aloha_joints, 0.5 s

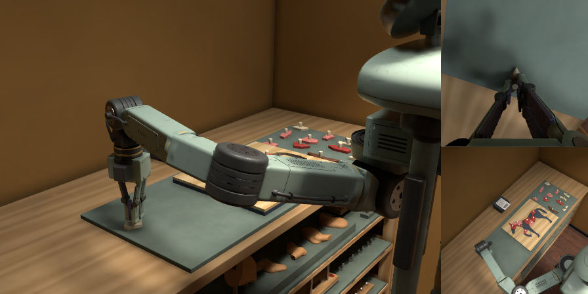R joints -75 106 87 88 74 94 54, 703 269 49, -1 0 -100, -93 -36 1, 9. Torso joints 585. Base. Camera -169 979 617, 61 -72 -34, -76 -65 0
[-1.309, 1.846, 1.515, 1.542, 1.291, 1.641, 0.951, 0.07, 0.585, 0.000, 0.000, 0.000]

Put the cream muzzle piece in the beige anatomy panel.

[-1.288, 1.912, 1.464, 1.521, 1.226, 1.694, 0.870, 0.00, 0.585, 0.000, 0.000, 0.000]
